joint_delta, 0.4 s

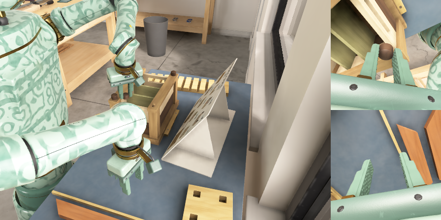R joints 115 52 -113 106 -111 93 51, 481 -271 155, -1 0 -100, -45 -89 1, 44. L joints 123 14 -111 105 147 -102 -127, 397 67 209, -12 23 -97, -87 -49 0, 23. Torso joints 298. Base. Camera 591 -650 682, -5 80 -60, 100 7 0

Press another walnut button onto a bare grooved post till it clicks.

R503501500502500502500500 L613657419543592484594477 T499 B500500500
